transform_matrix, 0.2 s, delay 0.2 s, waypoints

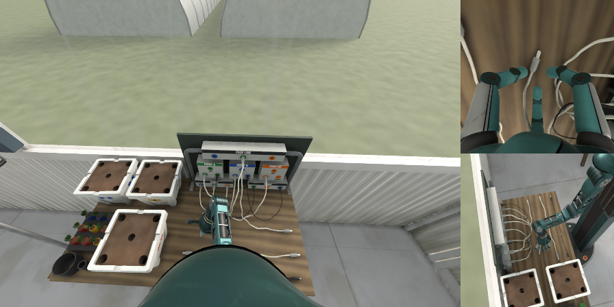R 404 76 820, 22 10 -97, 79 -61 12, 38, tips 0 -28 153, 24 14 153, -23 13 153. Base. Camera 108 -8 1694, 67 -7 -74, -10 -100 0
matrix: 0.576 0.787 0.222 0.404 0.790 -0.606 0.096 0.076 0.210 0.120 -0.970 0.820; gripper: 0.038; thumb: 0.000 -0.028 0.153; index: 0.024 0.014 0.153; middle: -0.023 0.013 0.153
base: 0.000 0.000 0.000

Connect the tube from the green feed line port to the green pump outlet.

matrix: 0.576 0.787 0.221 0.404 0.790 -0.605 0.096 0.076 0.209 0.119 -0.971 0.826; gripper: 0.039; thumb: 0.000 -0.027 0.153; index: 0.024 0.014 0.152; middle: -0.024 0.014 0.152
